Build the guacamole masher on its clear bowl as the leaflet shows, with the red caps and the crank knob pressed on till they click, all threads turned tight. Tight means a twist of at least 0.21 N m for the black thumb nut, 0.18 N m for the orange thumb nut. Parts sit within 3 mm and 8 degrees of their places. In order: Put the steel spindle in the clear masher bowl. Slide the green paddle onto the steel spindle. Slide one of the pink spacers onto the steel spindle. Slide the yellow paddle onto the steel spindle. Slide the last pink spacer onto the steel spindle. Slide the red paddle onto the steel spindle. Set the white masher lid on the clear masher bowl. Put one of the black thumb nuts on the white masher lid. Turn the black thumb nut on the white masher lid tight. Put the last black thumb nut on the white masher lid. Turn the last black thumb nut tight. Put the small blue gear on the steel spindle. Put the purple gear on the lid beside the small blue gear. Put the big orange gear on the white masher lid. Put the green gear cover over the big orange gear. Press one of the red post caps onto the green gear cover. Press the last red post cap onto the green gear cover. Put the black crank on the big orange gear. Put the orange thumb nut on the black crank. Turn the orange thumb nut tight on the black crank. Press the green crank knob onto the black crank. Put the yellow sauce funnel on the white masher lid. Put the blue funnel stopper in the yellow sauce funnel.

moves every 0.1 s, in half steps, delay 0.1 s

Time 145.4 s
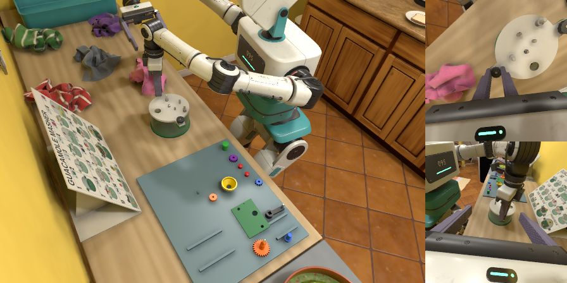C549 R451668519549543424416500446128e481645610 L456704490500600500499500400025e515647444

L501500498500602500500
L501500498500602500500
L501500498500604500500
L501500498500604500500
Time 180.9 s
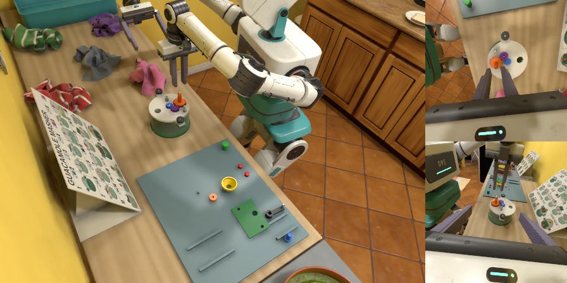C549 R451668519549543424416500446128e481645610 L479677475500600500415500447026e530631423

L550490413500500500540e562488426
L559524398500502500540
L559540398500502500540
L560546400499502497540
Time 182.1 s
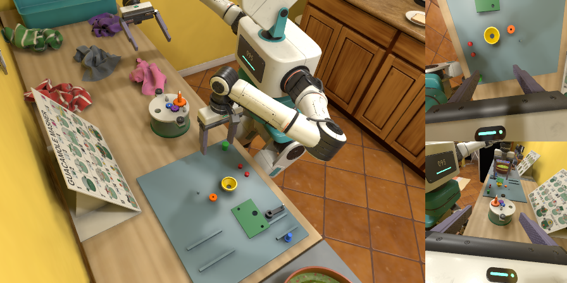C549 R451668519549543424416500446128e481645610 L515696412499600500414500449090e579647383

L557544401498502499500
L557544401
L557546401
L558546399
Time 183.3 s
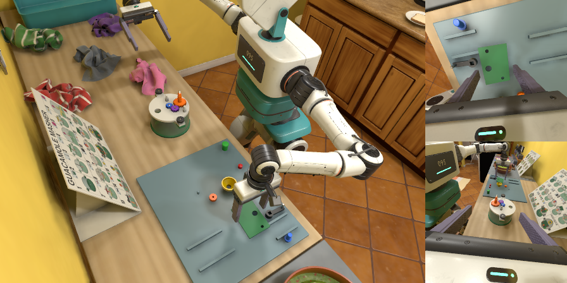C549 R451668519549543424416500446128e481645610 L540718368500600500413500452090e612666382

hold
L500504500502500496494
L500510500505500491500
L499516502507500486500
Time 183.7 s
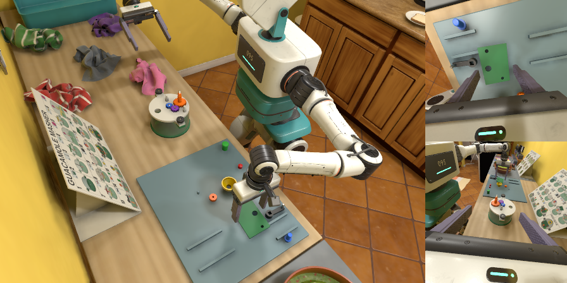C549 R451668519549543424416500446128e481645610 L539719368502600501413502452090e611666382

L499516502507500486500
L500516500506500489500
L502514501506500494500
L502510501
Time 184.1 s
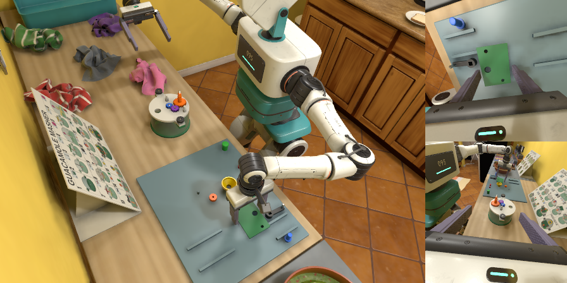C549 R451668519549543424416500446128e481645610 L539722369511599506413513452084e605664381

hold
L500502500
hold
L500502500500500500460
L500502500500500500460
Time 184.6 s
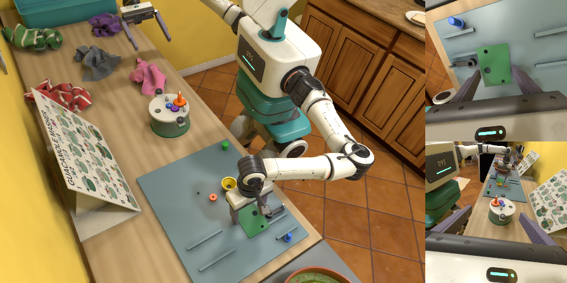C549 R451668519549543424416500446128e481645610 L539723369511599507413513452084e605665381

L500502500500500500460
hold
L500500500500500500490
L500500500500500500490
L500500500500500500490
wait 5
L499462502
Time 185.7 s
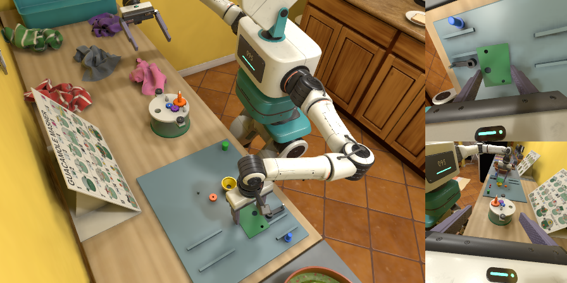C549 R451668519549543424416500446128e481645610 L539723369511599507413513452075e605665381

L493424510e487478500
L475412539
L457418568497500501500
L445436586497498501500
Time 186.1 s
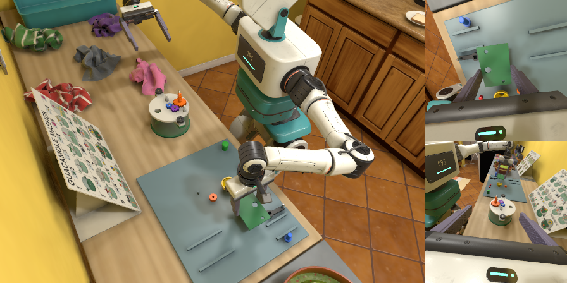C549 R451668519549543424416500446128e481645610 L537710372511599507413513452075e602661380

L438450596501498503500
L435458601501500503500e439460504
L435462601500498504500e434458508
L435460601500498504500e429456514
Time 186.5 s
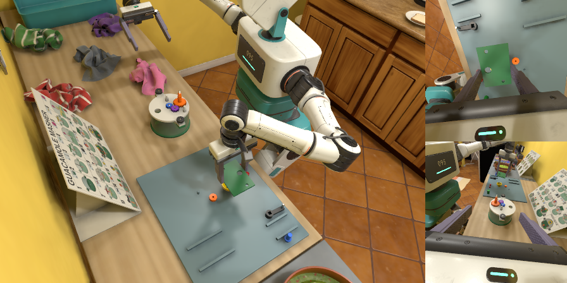C549 R451668519549543424416500446128e481645610 L524698393509599505413511451075e589653380

L435460601500500504500
L435460601498498504500
L435462601500498504500
L435462601500500504500
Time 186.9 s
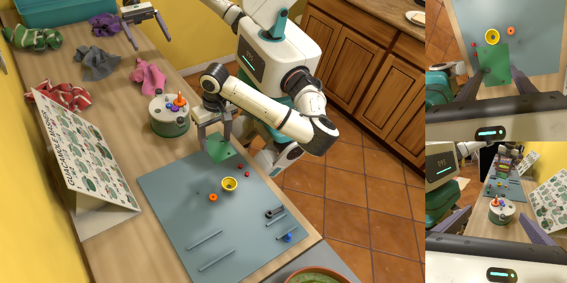C549 R451668519549543424416500446128e481645610 L510689416507600503414508450075e571643385

L436460600500500504500e420454553
L435460601500498504500e424452562
L436460600498498504500
L436460600498498504500
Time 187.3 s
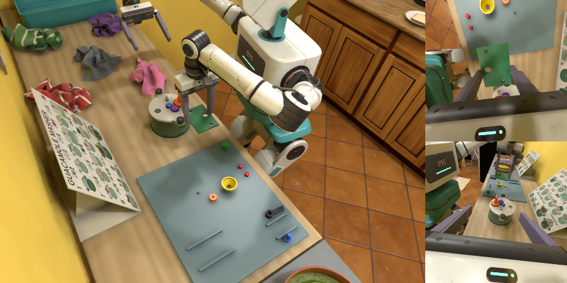C549 R451668519549543424416500446128e481645610 L496680438505600502414505449075e553633397

L435462601499498506500
L435466601
L437474598498500504500
L447514583498500504500
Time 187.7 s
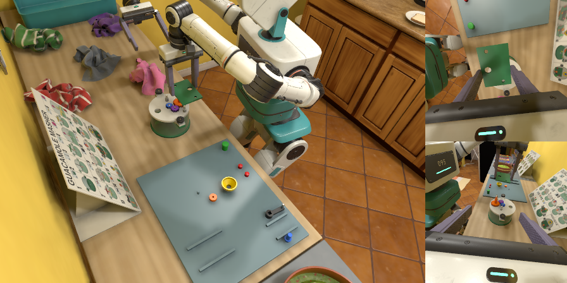C549 R451668519549543424416500446128e481645610 L482672461502600501415503448075e537627417

L460554563500500504500e469512542
L477574531
L494570508501500503500
L501542498
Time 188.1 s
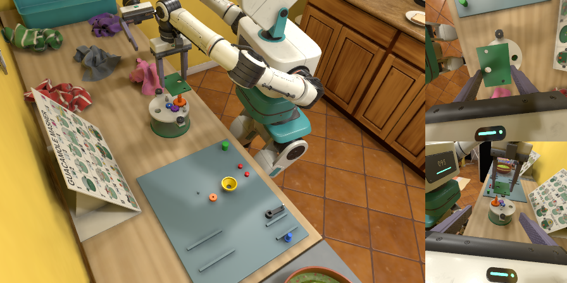C549 R451668519549543424416500446128e481645610 L473680475501600500415501448075e529628428

L502514496
hold
hold
L498524499
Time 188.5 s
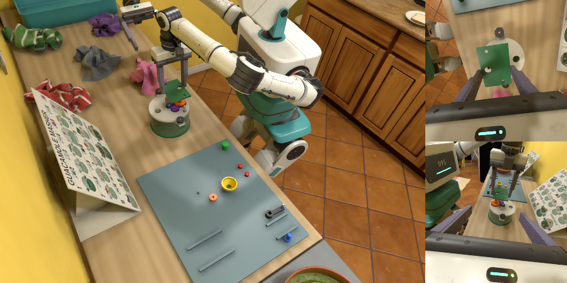C549 R451668519549543424416500446128e481645610 L473686475500600500415500447075e529631426

L498546499
L500544500
L500530500
L500524500
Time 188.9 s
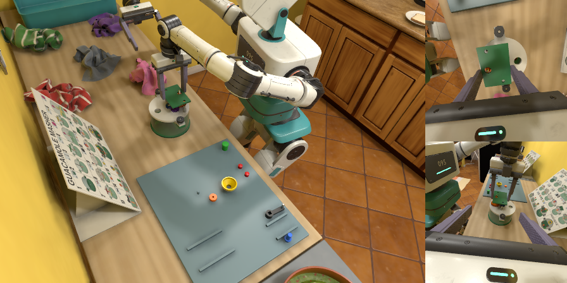C549 R451668519549543424416500446128e481645610 L473693475500600500415500448075e528634424

L500526500
L500534500
L500542500498500499500
L501540498
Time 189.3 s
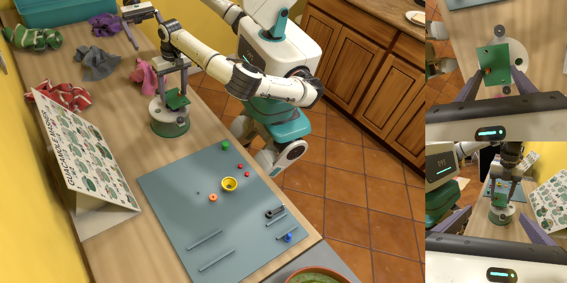C549 R451668519549543424416500446128e481645610 L473696475500600500415500447076e527635424

hold
hold
L501524498
L500516500500500500500
L500508500
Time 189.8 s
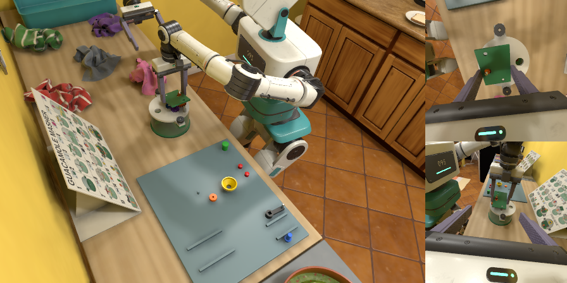C549 R451668519549543424416500446128e481645610 L473697475500600500415500448075e527636424

L500502500
L500498500504500502500
L500496500509500505500
L500496500511500508500
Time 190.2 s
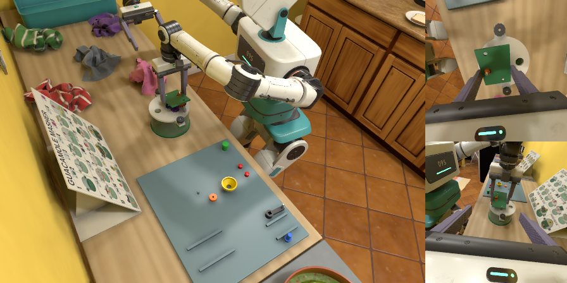C549 R451668519549543424416500446128e481645610 L473697475500600501415500448075e527636423

L500496500515500510500
L500494500518500509500
L500494500519500510500
L500494500519500512500
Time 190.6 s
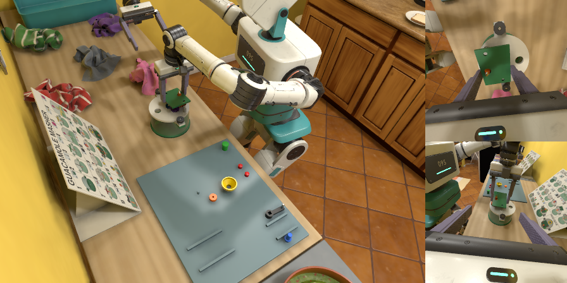C549 R451668519549543424416500446128e481645610 L473696475493599512415500448075e531637415

L501494498517500511500
L501498498511500506500
L500500500
hold
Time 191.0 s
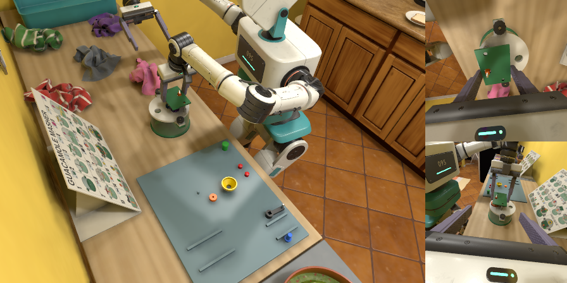C549 R451668519549543424416500446128e481645610 L473695475485596524415500447075e536640407

hold
L500500500499500502500
L500500500497500505500
L499500502496500507500
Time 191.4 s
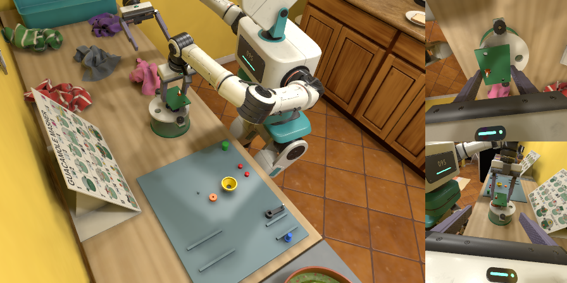C549 R451668519549543424416500446128e481645610 L473695475485596524415500448075e536640407

L499502502
L500506500
L501508498
L501508498
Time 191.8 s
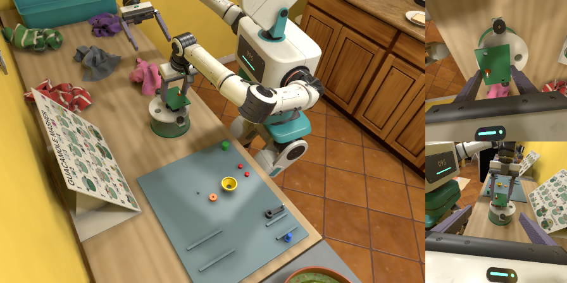C549 R451668519549543424416500446128e481645610 L472695476482596522415496448075e537640407

L501510498
L500500500500500500500
hold
hold
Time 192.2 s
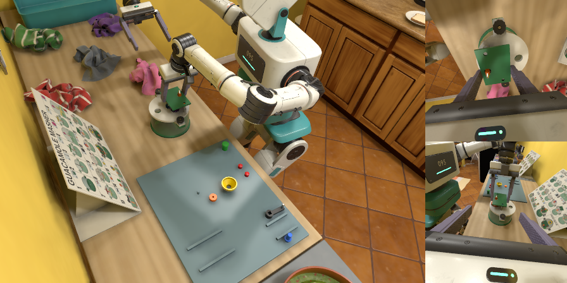C549 R451668519549543424416500446128e481645610 L473696475482596523415496447075e537640407

hold
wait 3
L503498499
L504498497
hold
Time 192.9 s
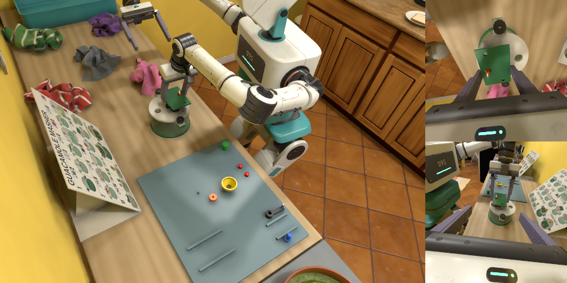C549 R451668519549543424416500446128e481645610 L473695475482596523415496448075e537640406

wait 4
L500502500
hold
L500504500
L500506500
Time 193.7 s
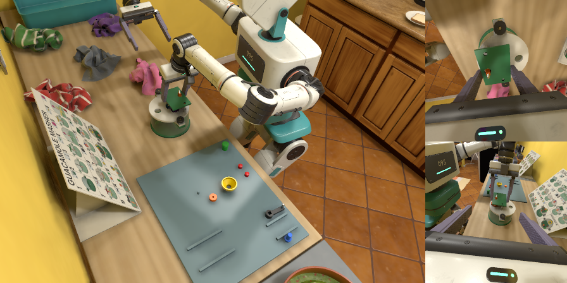C549 R451668519549543424416500446128e481645610 L473695475482596523415496448075e537640406

L500508500
L500500500
hold
hold
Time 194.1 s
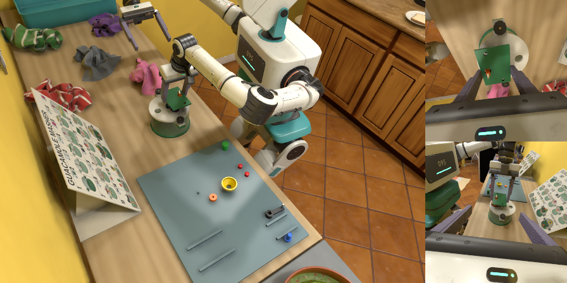C549 R451668519549543424416500446128e481645610 L473695475482596523415496447075e537640406

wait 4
L500502500
L500504500
L500508500
hold
hold
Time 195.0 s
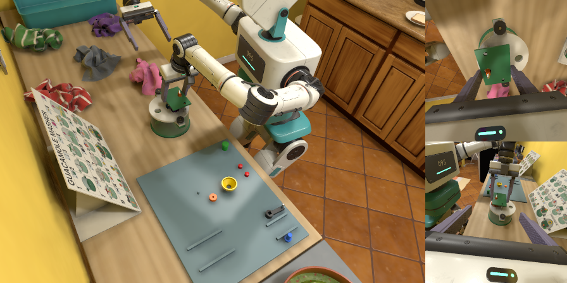C549 R451668519549543424416500446128e481645610 L473695475482596523415496447075e537640406

L498506499
L500506500
L499506502
L502506501
L503506499
L501506498
L499506497
hold
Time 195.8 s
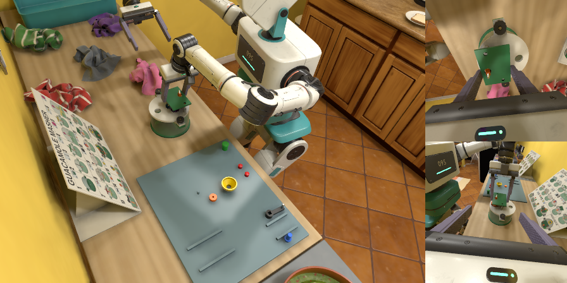C549 R451668519549543424416500446128e481645610 L473695475482595523415496447075e537641406

hold
L497506496
L496506498
L497508501
L500506504
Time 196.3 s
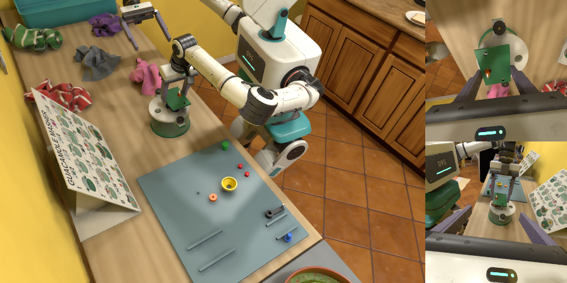C549 R451668519549543424416500446128e481645610 L473695475482596523415497448075e537641406

hold
L503506504
L502502501
L500502500
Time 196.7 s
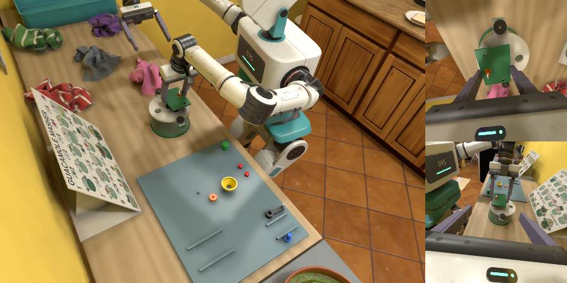C549 R451668519549543424416500446128e481645610 L473696476482596523415496447075e537641406

L500504500
L500506500
L500506500
L500504500
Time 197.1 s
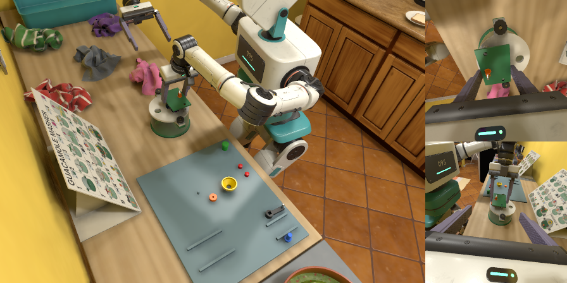C549 R451668519549543424416500446128e481645610 L473697476482596523415496448075e537641406

L500504500499500502500
L500506500
L500506500
L500506500
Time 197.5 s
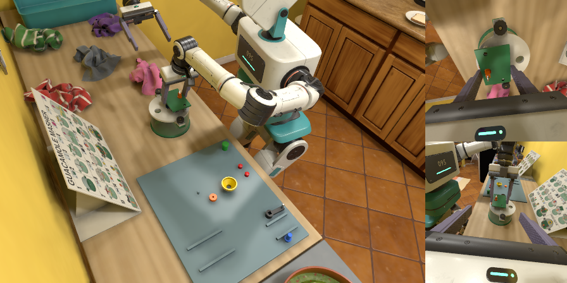C549 R451668519549543424416500446128e481645610 L473698475481596522415495448075e537641406

L500508500
hold
L500502500
L500504500
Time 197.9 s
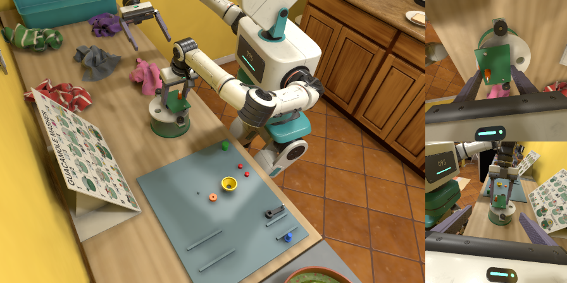C549 R451668519549543424416500446128e481645610 L473699475481596522415496448075e537642406

L500506500
L500506500
L500506500
L500506500
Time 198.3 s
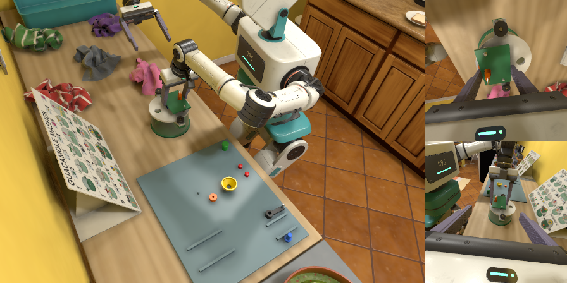C549 R451668519549543424416500446128e481645610 L473700475481596522415495448075e536642406

L500506500
L500508500
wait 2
L500506500498500499500
L500506500499500497500
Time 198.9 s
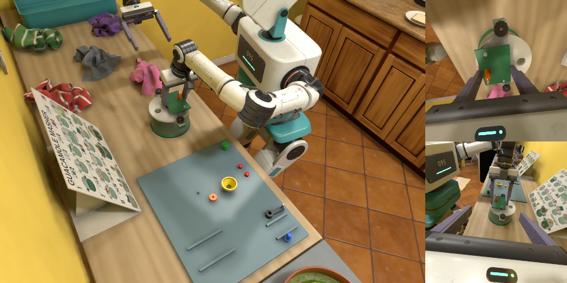C549 R451668519549543424416500446128e481645610 L473701475481596523415496447075e536643405

hold
L500500500
L500500500499500502500
hold
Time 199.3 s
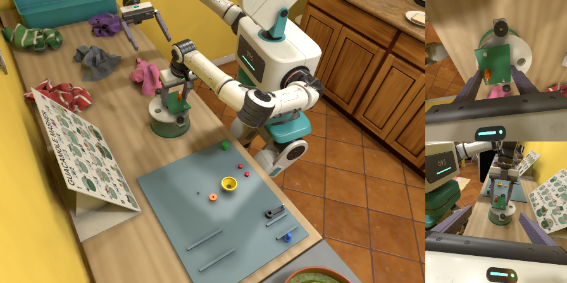C549 R451668519549543424416500446128e481645610 L473701475483596523415497447075e536643406

L500500500
hold
L500500500500500500512
hold
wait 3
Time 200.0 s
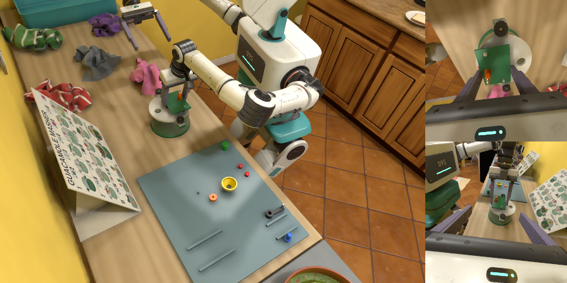C549 R451668519549543424416500446128e481645610 L473700475482596523415497447083e536643406

hold
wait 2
L500466500
L500428500
L500400500
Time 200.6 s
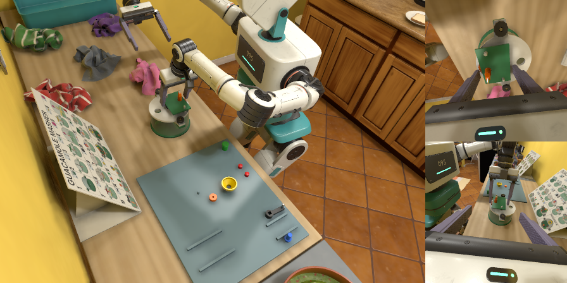C549 R451668519549543424416500446128e481645610 L473698475482596523415497447087e536642406

L506398494
L531428471497500496500
L560470446494500494460
L575512431492500494460e559502448
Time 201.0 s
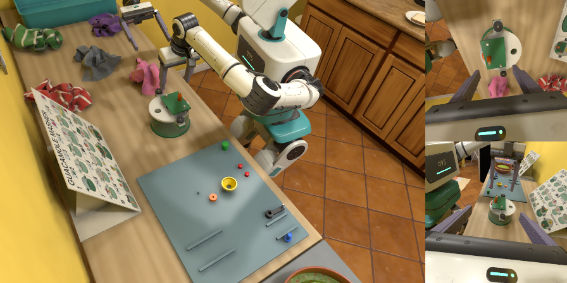C549 R451668519549543424416500446128e481645610 L476678473483596522415497448087e539634408

L579540428492500494460
L579554428490500493460
L579558428491498491470
L579556428493498492500
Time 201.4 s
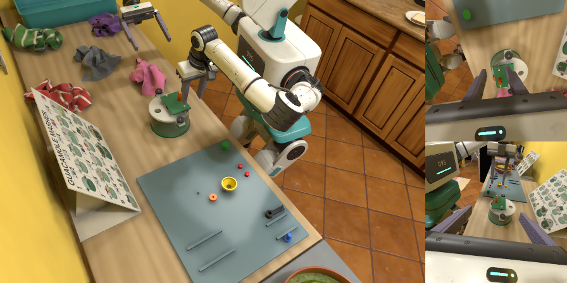C549 R451668519549543424416500446128e481645610 L492685457487598516415497448047e553637395

L579556428493500492500
L579556428491500491500e576532463
L576554429490500493500
L578554430490500493500
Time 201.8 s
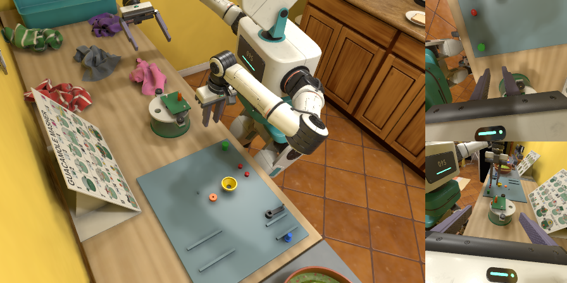C549 R451668519549543424416500446128e481645610 L510697441492599510415499447032e570645385

L578556430491500491500
L576556429491500491500
L574554433492500494500
L559550448494498494500
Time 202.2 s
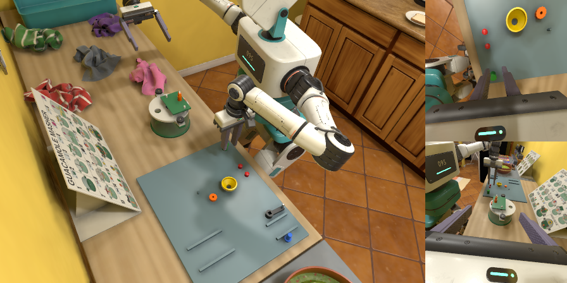C549 R451668519549543424416500446128e481645610 L527709425497600504415500447032e589655380

L540542462494498494500
L519524481
hold
L500500500
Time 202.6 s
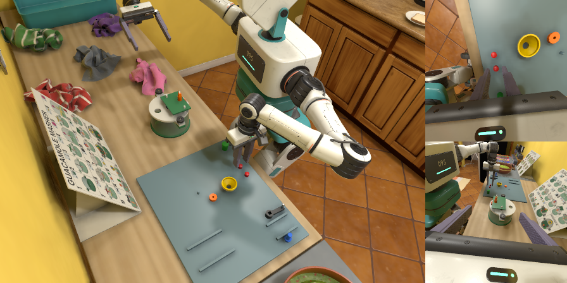C549 R451668519549543424416500446128e481645610 L536718417500600500416500446032e601662380

hold
L500504500
L500520500
L499536502
